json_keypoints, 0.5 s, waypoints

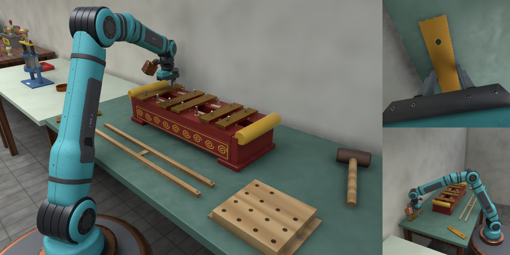R 758 400 774, -1 0 -100, -100 -5 1, 48. Camera -94 -809 1280, 57 70 -43, 76 -65 -3
{"arm": {"points": [758.2, 400.1, 893.9, 791.3, 402.0, 773.8, 723.8, 398.5, 774.1]}}

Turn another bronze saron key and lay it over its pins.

{"arm": {"points": [753.8, 395.1, 985.8, 782.1, 393.4, 865.7, 724.7, 396.5, 865.9]}}
